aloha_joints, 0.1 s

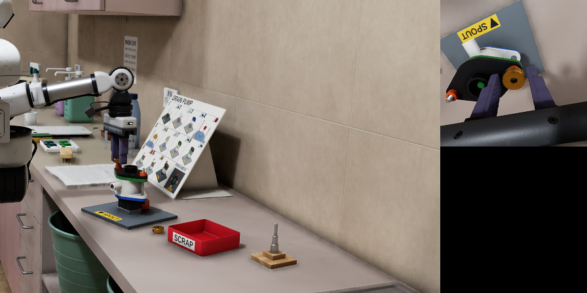R joints -89 104 72 103 71 103 156, 621 265 1065, 1 0 -100, -10 99 0, 37. Torso joints 614. Base. Camera -60 -1390 1434, 51 84 -18, 86 -51 6
[-1.554, 1.821, 1.260, 1.800, 1.246, 1.797, 2.716, 0.33, 0.614, 0.000, 0.000, 0.000]

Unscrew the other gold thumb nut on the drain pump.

[-1.548, 1.805, 1.247, 1.800, 1.257, 1.814, 2.858, 0.00, 0.614, 0.000, 0.000, 0.000]
